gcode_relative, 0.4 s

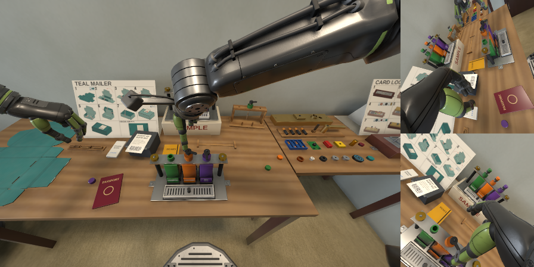R 409 57 248, 1 4 -100, 98 21 2, 96, tips 15 -12 123, 24 106 124, 7 106 125, -10 40 66, -21 40 59. L 399 399 237, 0 0 -100, -47 88 -1, 14, tips 15 -32 124, 23 -61 126, 7 -61 125, -10 -40 66, -21 -39 59. Base. Head 0 43. Camera 104 3 531, 73 0 -68, 0 -100 0

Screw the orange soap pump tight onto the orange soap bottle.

T1 G91 G1 X-5.2 Y-7.9 Z-2.6 A-2.1 B0.6 C-1.2 S96.0
